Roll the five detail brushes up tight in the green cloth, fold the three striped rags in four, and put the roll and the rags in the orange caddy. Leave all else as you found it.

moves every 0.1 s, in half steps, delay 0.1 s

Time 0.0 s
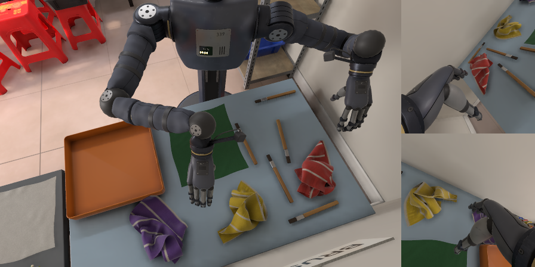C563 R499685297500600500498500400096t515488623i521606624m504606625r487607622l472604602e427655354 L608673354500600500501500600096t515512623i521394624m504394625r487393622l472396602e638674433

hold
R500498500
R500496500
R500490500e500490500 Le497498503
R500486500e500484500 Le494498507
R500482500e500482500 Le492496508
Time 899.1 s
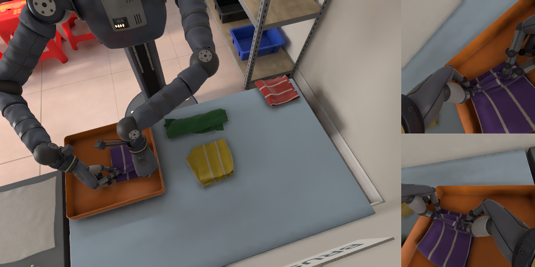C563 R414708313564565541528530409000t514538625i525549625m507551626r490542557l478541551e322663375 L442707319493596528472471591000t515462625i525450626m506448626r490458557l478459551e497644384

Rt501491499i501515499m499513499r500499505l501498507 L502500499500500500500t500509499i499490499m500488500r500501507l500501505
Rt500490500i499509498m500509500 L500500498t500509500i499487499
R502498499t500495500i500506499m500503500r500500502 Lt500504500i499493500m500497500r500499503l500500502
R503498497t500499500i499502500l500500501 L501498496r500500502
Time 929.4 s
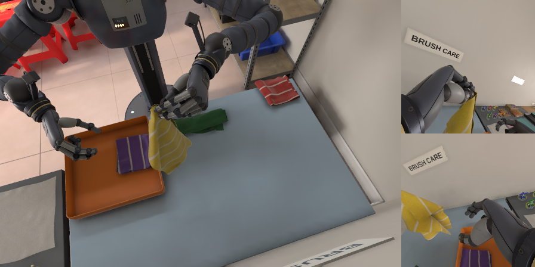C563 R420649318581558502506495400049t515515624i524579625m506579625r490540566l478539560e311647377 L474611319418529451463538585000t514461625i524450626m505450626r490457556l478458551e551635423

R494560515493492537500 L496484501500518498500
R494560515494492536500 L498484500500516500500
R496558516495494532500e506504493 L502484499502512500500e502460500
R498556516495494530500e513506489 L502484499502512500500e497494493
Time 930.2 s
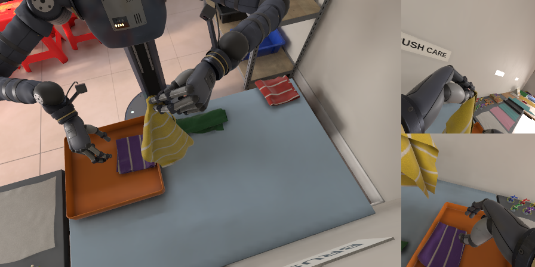C563 R417677325542591502519493402049t515515624i524579625m506579625r490540566l478539560e316650373 L473604319408529472484538591000t514461625i524450626m505450627r490457556l478458551e551624421

R507562522495494530500 L496482501500518502500
R509562525495494530500 L498484501500518500500
R509558523496496528500 L498482500500516500500
R508556520497496524500 L496482499500516500500
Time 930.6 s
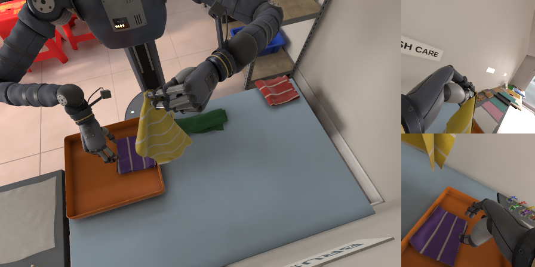C563 R418691329521598500525495403049t515515624i524579625m506579625r490540566l478539560e323656370 L472600320405529485497538593000t514461625i524450626m505450627r490457556l478458551e547630416

R507550516497496520500 L496482499498516500500
R503542513498496516500 L496484499500518500500
R502534509498498510500 L496484499500518500500
R503528507499500506500 L498482500500516500500
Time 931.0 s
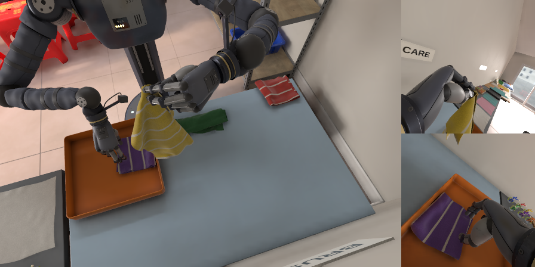C563 R419702333505600498529497404049t515515624i524579625m506579625r490540566l478539560e328662369 L472597320404529497508538592000t514461625i524450626m505450627r490457556l478458551e543631410

R501522504e503502503 L496482499500516500500
R500520502 L496482501500518500500
R500518502 L496484501500518500500
R500516502 L496484499500516500500
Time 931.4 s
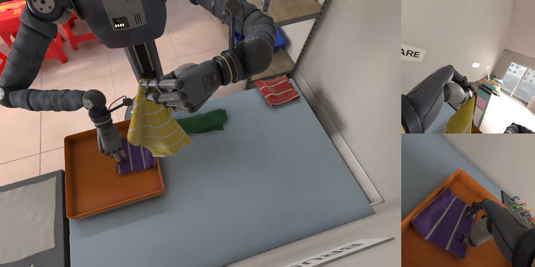C563 R419707334502600498529497404049t515515624i524579625m506579625r490540566l478539560e330663370 L471593321405529510520538590000t514461625i524450626m505450627r490457556l478458551e538629405

R500512500 L496484499500516500500
R500510500 L498484500500514500500
L498486500500512500500
R500502502 L498490500500510500500
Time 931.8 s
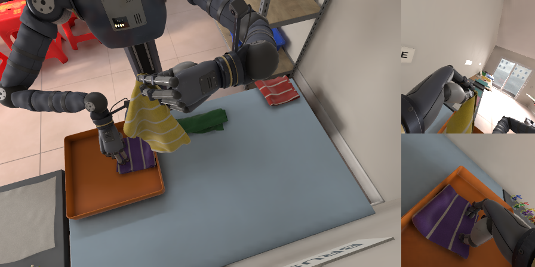C563 R419710334503600498529497404049t515515624i524579625m506579625r490540566l478539560e330664370 L470589321406529521531538587000t514461625i524450626m505450627r490457556l478458551e533626400

R500502502 L498494501500508500500
L500496500
Rt500499501
L500498500
